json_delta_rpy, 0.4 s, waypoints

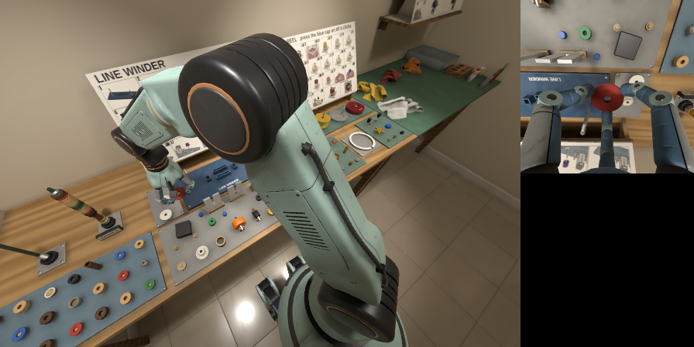R 452 238 137, 0 0 -100, 47 88 0, 44, tips 0 -30 146, 26 15 146, -27 15 146. Base. Camera 36 170 669, 51 -32 -80, -53 -85 0

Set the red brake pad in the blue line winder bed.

{"arm": {"position": {"x": 93.5, "y": -47.6, "z": 11.1}, "rotation": {"roll": -0.2, "pitch": -0.3, "yaw": -2.0}, "grip": 0.21, "thumb": {"thumb_x": 0.0, "thumb_y": 10.2, "thumb_z": -3.3}, "index": {"index_x": -13.6, "index_y": -8.0, "index_z": -5.1}, "middle": {"middle_x": 13.2, "middle_y": -7.6, "middle_z": -5.0}}}
